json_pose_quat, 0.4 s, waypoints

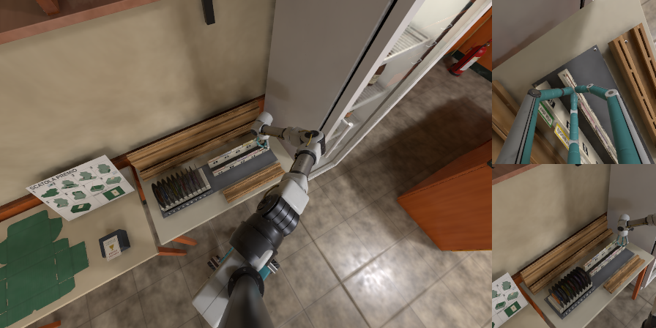R 386 -667 78, -6 -4 -100, -17 99 -3, 0, tips 0 -5 198, 6 4 199, -4 2 199. Base. Head -49 64. Camera 14 -60 1270, 29 -32 -90, -75 -66 0
{"arm": {"position": [0.386, -0.667, 0.078], "rotation": [0.031, 0.082, -0.996, 0.020], "gripper": 0.000, "thumb": [0.000, -0.005, 0.198], "index": [0.006, 0.004, 0.199], "middle": [-0.004, 0.002, 0.199]}, "base": [0.000, 0.000, 0.000], "head": [-0.850, 1.121]}

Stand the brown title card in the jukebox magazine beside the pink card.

{"arm": {"position": [0.397, -0.668, 0.068], "rotation": [0.029, 0.081, -0.996, 0.020], "gripper": 0.002, "thumb": [0.000, 0.004, 0.196], "index": [-0.007, -0.004, 0.194], "middle": [0.008, -0.005, 0.194]}, "head": [-0.848, 1.121]}
